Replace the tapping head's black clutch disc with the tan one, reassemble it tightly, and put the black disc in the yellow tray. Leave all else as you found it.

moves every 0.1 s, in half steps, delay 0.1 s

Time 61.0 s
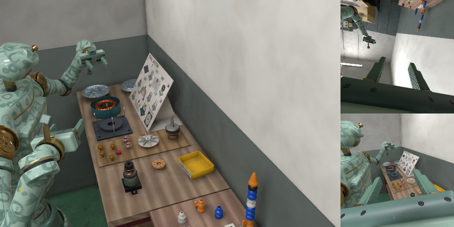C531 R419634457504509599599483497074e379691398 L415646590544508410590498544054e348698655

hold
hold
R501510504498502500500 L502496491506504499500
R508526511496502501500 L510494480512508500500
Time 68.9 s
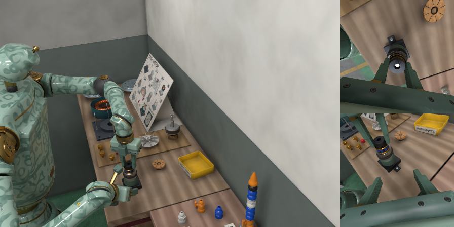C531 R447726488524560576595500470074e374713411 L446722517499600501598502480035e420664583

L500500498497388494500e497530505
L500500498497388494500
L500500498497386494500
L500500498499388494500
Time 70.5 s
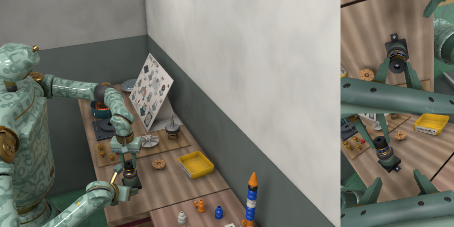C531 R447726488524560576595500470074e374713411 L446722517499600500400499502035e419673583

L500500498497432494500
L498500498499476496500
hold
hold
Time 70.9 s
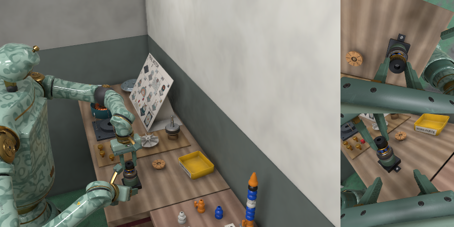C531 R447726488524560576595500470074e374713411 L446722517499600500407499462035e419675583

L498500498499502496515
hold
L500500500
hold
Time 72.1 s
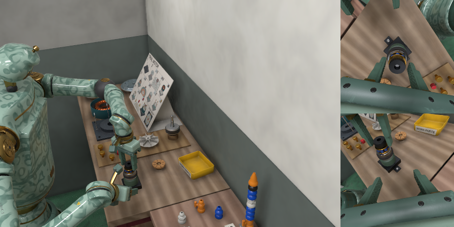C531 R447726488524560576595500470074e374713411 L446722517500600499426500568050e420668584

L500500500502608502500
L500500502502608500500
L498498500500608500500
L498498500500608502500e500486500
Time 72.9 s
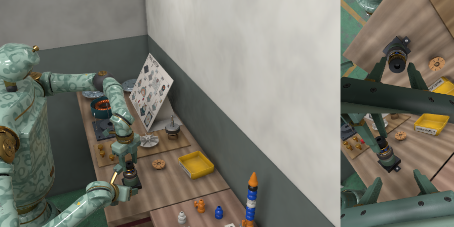C531 R447726488524560576595500470074e374713411 L446722517499600500570500571050e420659583

L498498500500610500500
L498500500500608502500
L500500502502608502500e500492498
L500498500502608502500
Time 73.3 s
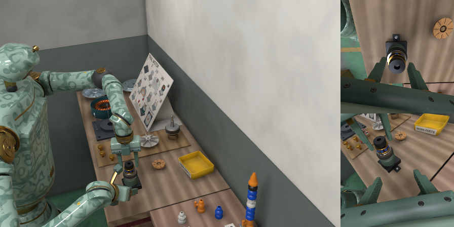C531 R447726488524560576595500470074e374713411 L446722517500600500600500499050e420655583

L500498500502610502500
L500498500502610500500
L498498500502608502500
L498500500502608502500
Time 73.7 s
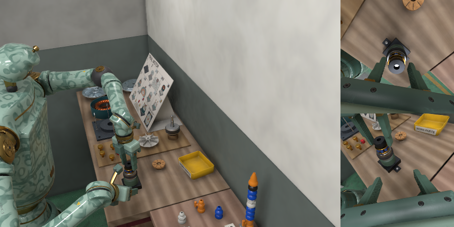C531 R447726488524560576595500470074e374713411 L446722517500600500568500427050e419653582

L500498500502608502500
L500498500502610502500
L500498500500586500500
L498498500500542500500
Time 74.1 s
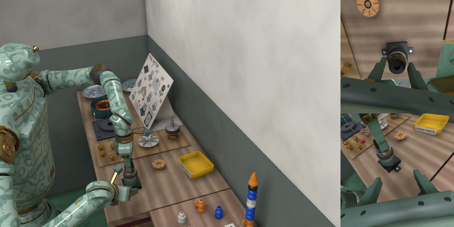C531 R447726488524560576595500470074e374713411 L446722516500600500496500400050e419650581

hold
hold
L500500500500498500460
L500500500500498500460
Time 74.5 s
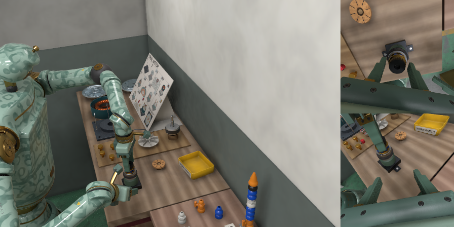C531 R447726488524560576595500470074e374713411 L446722516500600500486500401047e419650581

L500500502500500500465
hold
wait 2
L500500502500494500500
L500500502500474500500
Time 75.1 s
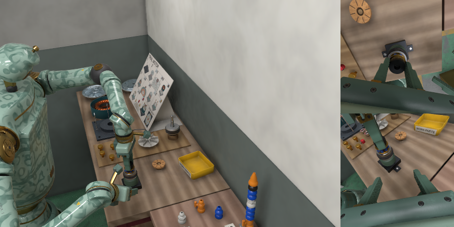C531 R447726488524560576595500470074e374713411 L446722516500600500486500401035e419650581

L500500502500446500500
L500500502498418498500e503514504
L500500500498398498500
L500500500498388498500
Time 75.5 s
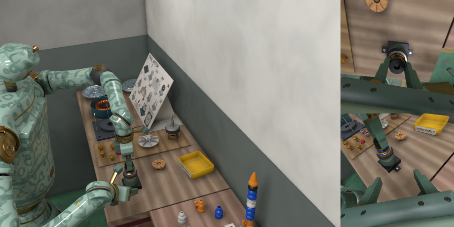C531 R447726488524560576595500470074e374713411 L446722517500600501531501405035e419651582

L500500500498386498500
L500500500495388497500
L500500500495388497500
L500500500497386496500
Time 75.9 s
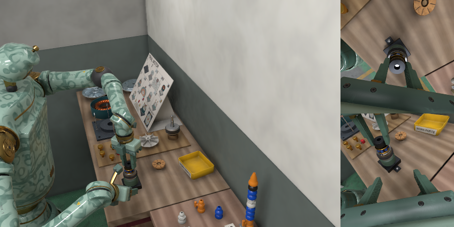C531 R447726488524560576595500470074e374713411 L446722517499600501591502459035e419653582

L502500498497388494500
L502500498497388494500e501522508
L502500498497388494500
L502500500499386494500
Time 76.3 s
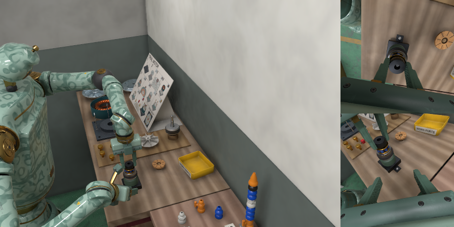C531 R447726488524560576595500470074e374713411 L446722517498600500592502540035e420656583

L502500500499386494500
L502500500499388494500
L502500500499388496500
L502502500499388496500
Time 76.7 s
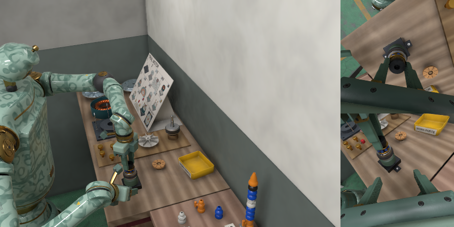C531 R447726488524560576595500470074e374713411 L445722517499600500532501595035e420660584

L502502500499386496500
L502502500499386496500e500528500
L502502500500388498500
L502502500498388498500
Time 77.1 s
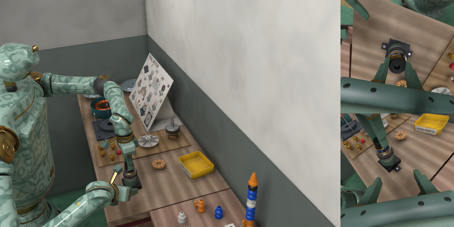C531 R447726488524560576595500470074e374713411 L446722516499600500451500587035e420664584

L502502500497388496500
L502502500497388496500
L500502500497388496500
L500502500497386496500
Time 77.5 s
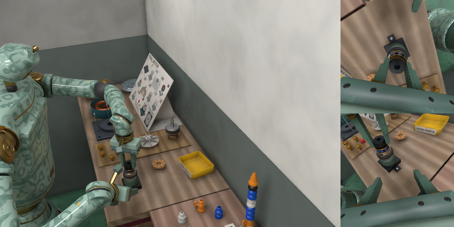C531 R447726488524560576595500470074e374713411 L446722516499600500403499523035e420669583

L500502500499394496500
L500502500499434496500
L498502500499474496500
hold
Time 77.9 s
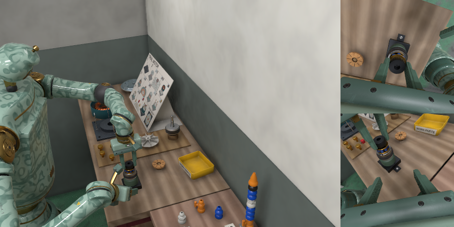C531 R447726488524560576595500470074e374713411 L446722516499600500407499463035e419673583

hold
L498502500501502496515
hold
L498500500500502498500
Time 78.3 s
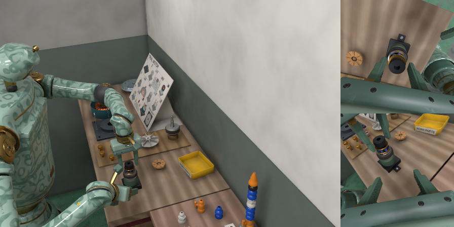C531 R447726488524560576595500470074e374713411 L446722517499600500408500462050e419674583

hold
L500498500500508500500
L500498500500546500500e500496500
L500498500502586500500
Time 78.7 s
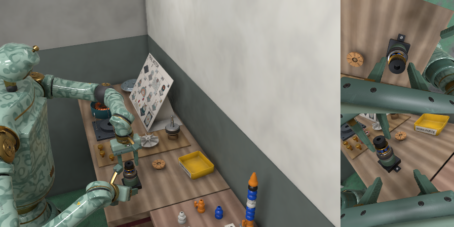C531 R447726488524560576595500470074e374713411 L446722517500600500405500468050e419674583

L498500500502604500500
L500500500502608500500
L500498502500610502500
L500498502500608502500
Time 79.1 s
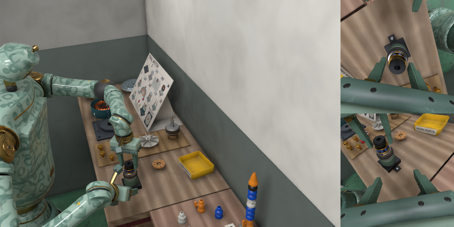C531 R447726488524560576595500470074e374713411 L446722516500600500409500542050e419670584

L500498500502608502500
L498498500502608502500
L498498500502610502500
L500498500502610500500e500486500
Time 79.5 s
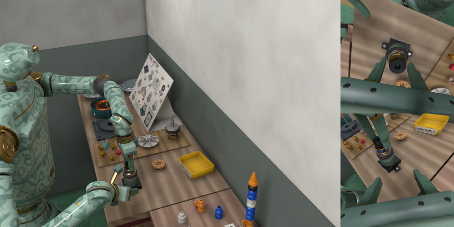C531 R447726488524560576595500470074e374713411 L446722517500600500468500595050e420664584

L500498500500610500500
L500500500500608502500
L500498500502608502500
L498498500502608502500
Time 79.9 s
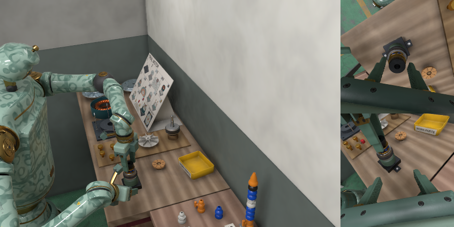C531 R447726488524560576595500470074e374713411 L446722517499600500546500589050e420660584

L498498500502608500500
L498500500500608500500
L500498500502610502500
L500498502502608502500
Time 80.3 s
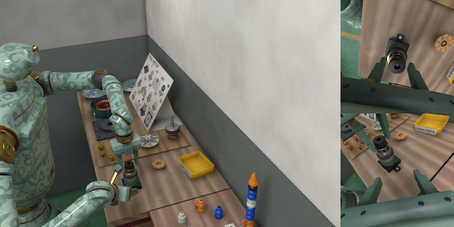C531 R447726488524560576595500470074e374713411 L446722517500600500596500528050e420656583

L500498500502608502500e500492498
L498500500502610502500
L500500500502610502500
L500498500502608502500
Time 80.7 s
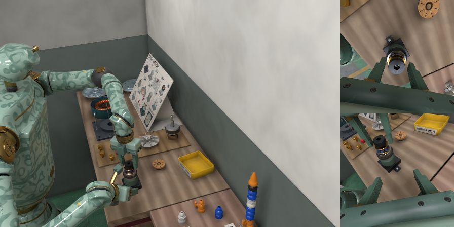C531 R447726488524560576595500470074e374713411 L446722517500600501587500450050e420654582

L498498500502608502500
L498498500500610502500
L500498500500610502500
L500500502502600500500
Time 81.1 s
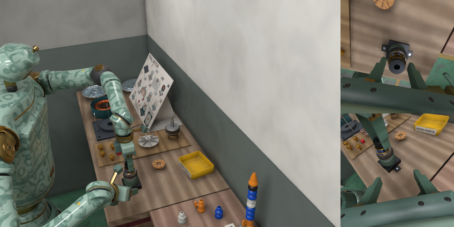C531 R447726488524560576595500470074e374713411 L446722516500600500524500403050e419651582

L498500500502562500500
L500498500500524500500
hold
hold
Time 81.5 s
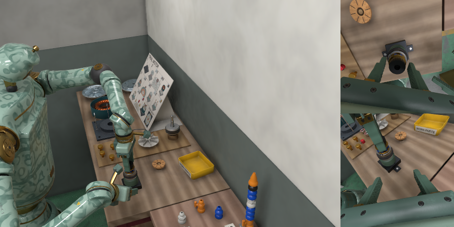C531 R447726488524560576595500470074e374713411 L446722517500600500486500401050e419649581

L498498500500500500460
L500498500500500500460
L500498502500498500465
hold
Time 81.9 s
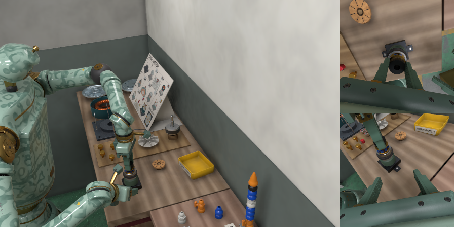C531 R447726488524560576595500470074e374713411 L446722516500600500486500401035e419649582

hold
hold
L500498502500496500500
L500498502500474500500
L500498502500446500500
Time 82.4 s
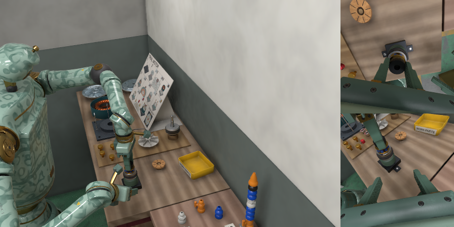C531 R447726488524560576595500470074e374713411 L446722516500600500489500401035e419650582

L500498502500418498500
L500498500498398498500e503514504
L500498500498388498500
L500498500498388498500
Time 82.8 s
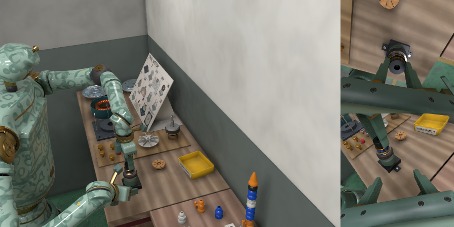C531 R447726488524560576595500470074e374713411 L446722517499600501551501414035e419651582

L502498500497388496500
L502498498497386496500
L502498498497388494500
L502498498497388494500
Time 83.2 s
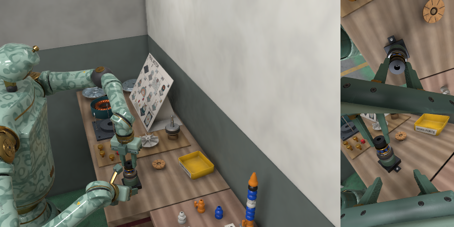C531 R447726488524560576595500470074e374713411 L446722517498600501598502479035e419653582

L504500497497388494500e501520508
L504500497497388494500
L504500497497386494500
L504500497499388494500
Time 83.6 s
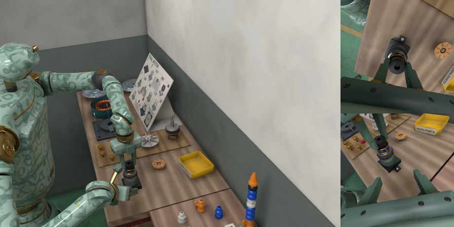C531 R447726488524560576595500470074e374713411 L445722517498600500581502558035e420657583

L506500497499388494500
L506500499499388494500
L506500499501386494500
L506500499501388496500e500524498
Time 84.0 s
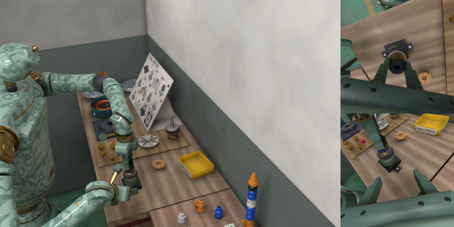C531 R447726488524560576595500470074e374713411 L445722517498600499512501599035e420660584

L506500499499388496500
L504500499499388496500
L504500501499386496500
L504500501499386496500
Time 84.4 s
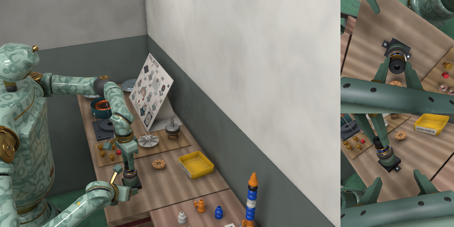C531 R447726488524560576595500470074e374713411 L446722516499600499434499575035e420665584

L504500501499388496500
L502500502499388496500
L502500502499386496500
L502500502499394496500e496530499
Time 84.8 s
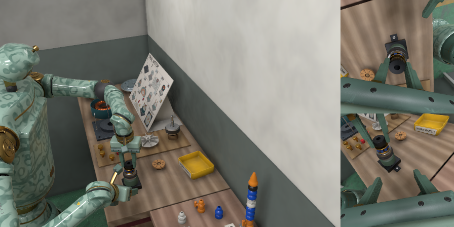C531 R447726488524560576595500470074e374713411 L446721516498600500400498502035e420670583

L500500502499434496500
L500500502499476496500
hold
L500500502501500496500
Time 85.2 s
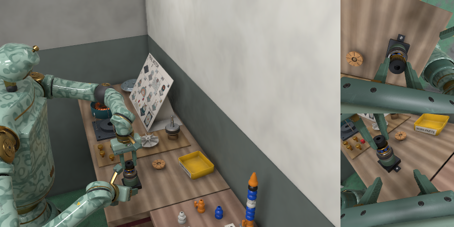C531 R447726488524560576595500470074e374713411 L446721516499600499407498462035e419674583

hold
hold
L500500502501502496515
hold
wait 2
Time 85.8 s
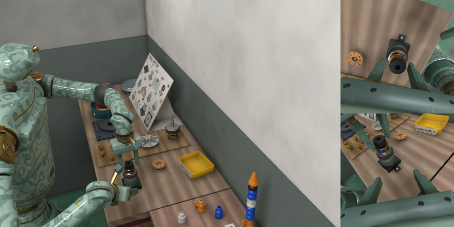C531 R447726488524560576595500470074e374713411 L446722517500600500407499462050e419674583

L498500500500508500500
L498500500500546500500
L500498500502586500500
L500498500502604502500
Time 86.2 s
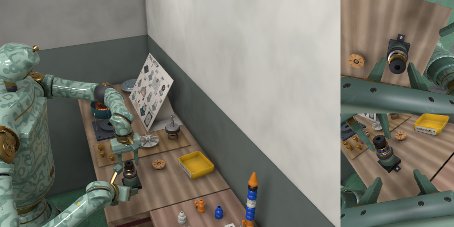C531 R447726488524560576595500470074e374713411 L446722517500600500403500476050e419673584

L500498500502608502500
L498498500500608502500
L498498500500608502500
L500500500502608502500
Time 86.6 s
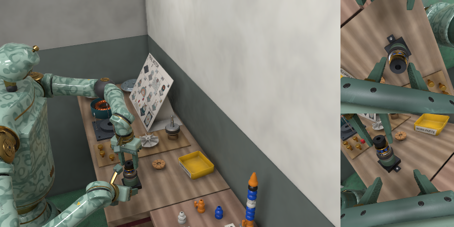C531 R447726488524560576595500470074e374713411 L446722516500600500414500551050e420667584

L500498500502608500500
L498498500502610500500e500486502
L498498502502610502500
L500498500502610502500
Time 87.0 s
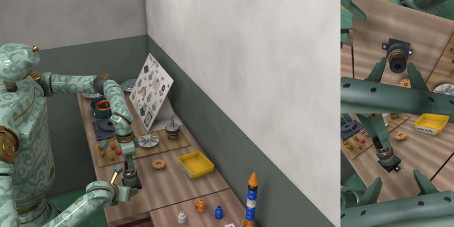C531 R447726488524560576595500470074e374713411 L446722516500600500477500597050e420663584

L500498500500608502500
L498500500500608502500
L500498502502610500500
L500498500502610500500
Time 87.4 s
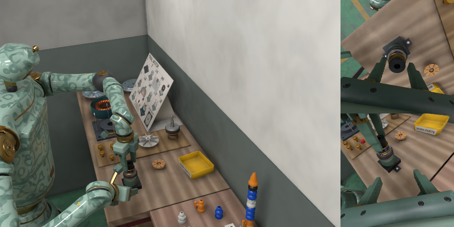C531 R447726488524560576595500470074e374713411 L446722517499600500555500584050e420659583

L500498500502610502500
L498500500502608502500
L498498500502608502500
L498498500500608502500
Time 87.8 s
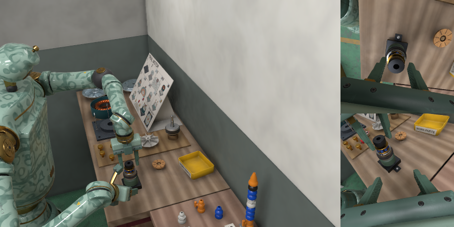C531 R447726488524560576595500470074e374713411 L446722517500600501598500518050e420655583

L500498500500608502500e500494498
L500500500502608502500
L500500500502610502500
L500498500502610502500
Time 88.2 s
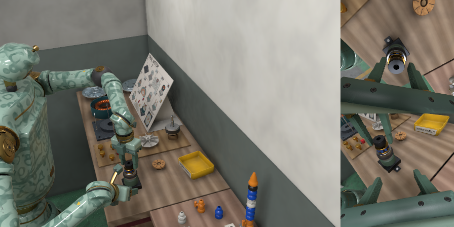C531 R447726488524560576595500470074e374713411 L446722517500600500581500442050e419652582

L500498500502608500500
L498498500502608500500
L498500500502602502500
L500498500500564502500
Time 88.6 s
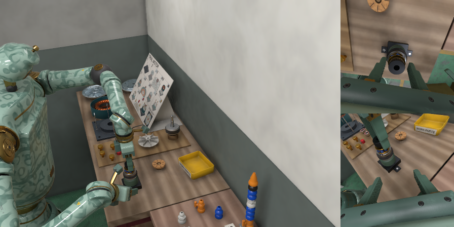C531 R447726488524560576595500470074e374713411 L446722517501600500515500401050e419650581

L500498502500524500500
hold
hold
L498500498500500500460
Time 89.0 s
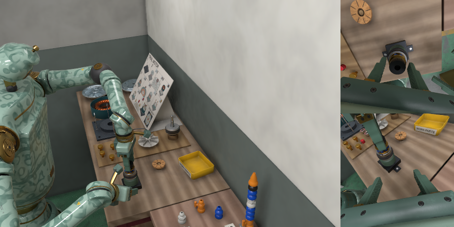C531 R447726488524560576595500470074e374713411 L446722517500600500486500401050e419649581

L496500499500500500460
L496498501500500500460
L498498500500494500490
L498498500500472500490
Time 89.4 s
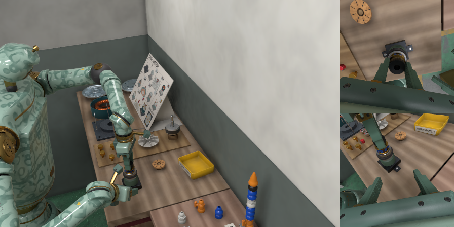C531 R447726488524560576595500470074e374713411 L446722516500600500485500401035e419649581

L498498500500446500490
L498498500498420500500e503514504
L498498500498400498500
L498498500498388498500
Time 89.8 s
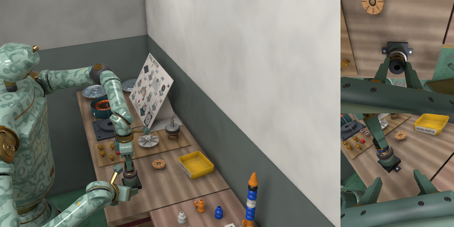C531 R447726488524560576595500470074e374713411 L446722517500600501522501402035e419650581

L498498498496388499500
L498498498495388497500
L498498498497388496500
L498498498497386496500
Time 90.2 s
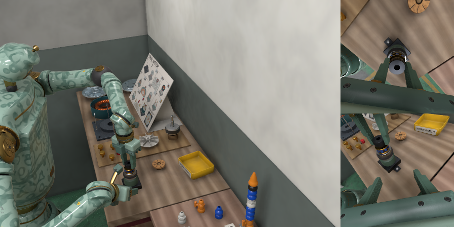C531 R447726488524560576595500470074e374713411 L446722517499600501586501450035e419652582

L500498498497386494500
L500498498497388494500
L502500498497388494500e501522508
L502500498497386494500
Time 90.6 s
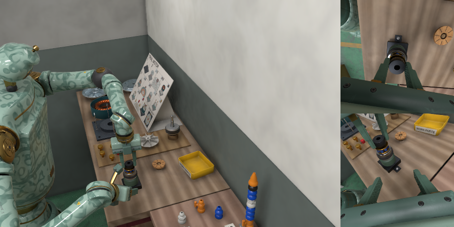C531 R447726488524560576595500470074e374713411 L446721517498600501595502530035e420655583

L502500498499388494500
L502500498499388494500
L502500498499388494500
L502500498499388496500
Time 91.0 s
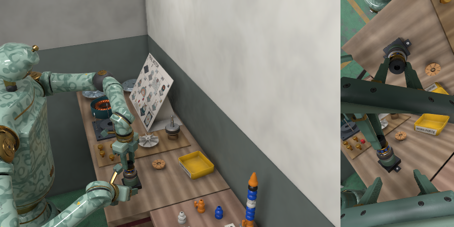C531 R447726488524560576595500470074e374713411 L445721517498600500541501591035e420659584

L502500500499388496500
L502500500499386496500
L502500500500386498500e500528500
L502500500498386498500
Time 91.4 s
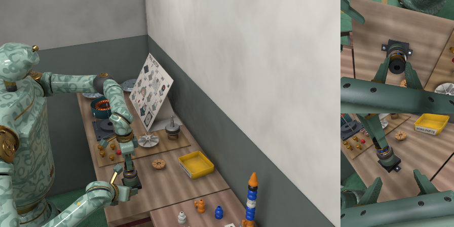C531 R447726488524560576595500470074e374713411 L445721516499600500461500592035e420663584

L502500500497388496500
L500500502497388496500
L500500502497388496500
L500500502497386496500
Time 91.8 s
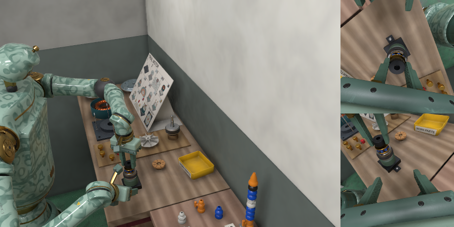C531 R447726488524560576595500470074e374713411 L446721516499600500406499533035e420668584

L498500502497394496500
L498500502499432496500
hold
hold
